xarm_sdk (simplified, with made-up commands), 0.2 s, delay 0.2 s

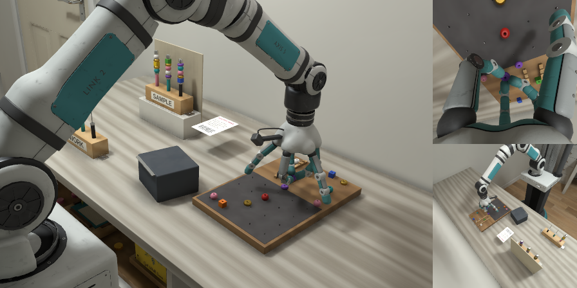R 671 -55 66, 0 0 -100, 99 17 0, 12, tips 0 -15 132, 99 -32 139, 8 12 132, -8 11 131, -99 -32 140. Base. Camera -111 -565 622, 64 62 -46, 71 -70 3
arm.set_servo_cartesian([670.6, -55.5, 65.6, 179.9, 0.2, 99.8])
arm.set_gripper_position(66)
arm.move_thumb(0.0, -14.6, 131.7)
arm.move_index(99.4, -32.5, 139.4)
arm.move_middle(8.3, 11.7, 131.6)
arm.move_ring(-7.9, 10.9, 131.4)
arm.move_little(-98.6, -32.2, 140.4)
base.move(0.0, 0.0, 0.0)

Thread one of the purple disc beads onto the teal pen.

arm.set_servo_cartesian([603.5, 38.6, 97.8, 179.9, 0.2, 99.0])
arm.set_gripper_position(0)
arm.move_thumb(0.0, -9.3, 127.9)
arm.move_index(90.0, -29.3, 144.8)
arm.move_middle(5.2, 6.7, 129.6)
arm.move_ring(-4.9, 7.9, 129.5)
arm.move_little(-91.9, -30.1, 144.0)
base.move(0.0, 0.1, 0.0)
